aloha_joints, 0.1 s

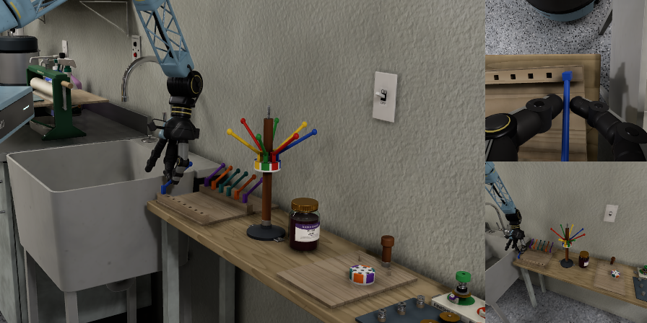R joints -44 57 4 93 -11 47 -60, 513 445 78, -13 -26 -96, -44 88 -18, 7, tips 0 -16 176, 30 125 157, 0 14 178, -30 121 160. Torso joints 605. Camera 579 -1423 612, 7 96 -25, 100 -7 1
[-0.764, 0.991, 0.070, 1.623, -0.195, 0.821, -1.052, 0.04, 0.000, -0.016, 0.176, 0.030, 0.125, 0.157, 0.000, 0.014, 0.178, -0.030, 0.121, 0.160, 0.605]

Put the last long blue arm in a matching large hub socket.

[-0.764, 0.991, 0.070, 1.622, -0.195, 0.821, -1.051, 0.00, 0.000, -0.013, 0.176, 0.030, 0.125, 0.157, 0.000, 0.010, 0.177, -0.030, 0.124, 0.157, 0.605]
